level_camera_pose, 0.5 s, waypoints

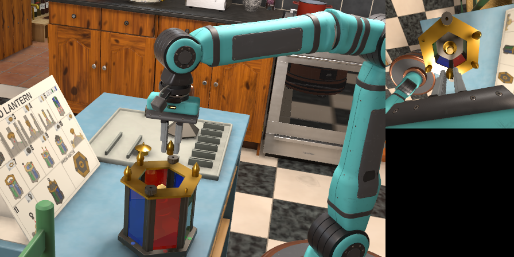R -8 496 1037, 0 100 1, -99 0 13, 17. Camera 731, 3 39 92, 100 -8 0
R498624509500600501401500513017

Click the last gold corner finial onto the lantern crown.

R508627487501600500401501512000
